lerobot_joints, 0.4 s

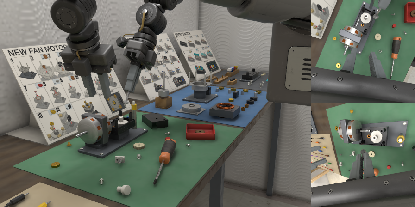R joints 103 18 -106 104 -48 5 -7, 520 7 156, 9 46 -88, 13 -88 -45, 5. L joints 103 38 -101 110 -59 11 85, 522 144 172, 8 -41 -91, -99 -16 -2, 30. Torso joints 747. Base. Camera 57 739 345, 45 -86 -26, -89 -46 -1
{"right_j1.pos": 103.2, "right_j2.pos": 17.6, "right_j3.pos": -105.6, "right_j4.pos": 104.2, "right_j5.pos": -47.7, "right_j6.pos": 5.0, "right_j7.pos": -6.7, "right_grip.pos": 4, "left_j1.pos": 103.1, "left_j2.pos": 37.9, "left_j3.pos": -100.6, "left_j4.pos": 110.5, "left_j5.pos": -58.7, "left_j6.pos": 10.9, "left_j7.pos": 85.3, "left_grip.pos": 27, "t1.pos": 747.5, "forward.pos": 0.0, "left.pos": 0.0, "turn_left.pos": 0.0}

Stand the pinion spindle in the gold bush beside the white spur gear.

{"right_j1.pos": 105.4, "right_j2.pos": -8.9, "right_j3.pos": -117.7, "right_j4.pos": 73.9, "right_j5.pos": -62.3, "right_j6.pos": 22.5, "right_j7.pos": -12.6, "right_grip.pos": 0, "left_j1.pos": 110.7, "left_j2.pos": 30.9, "left_j3.pos": -114.8, "left_j4.pos": 98.7, "left_j5.pos": -71.6, "left_j6.pos": 15.9, "left_j7.pos": 88.0, "left_grip.pos": 27, "t1.pos": 747.4, "forward.pos": 0.0, "left.pos": 0.0, "turn_left.pos": 0.0}
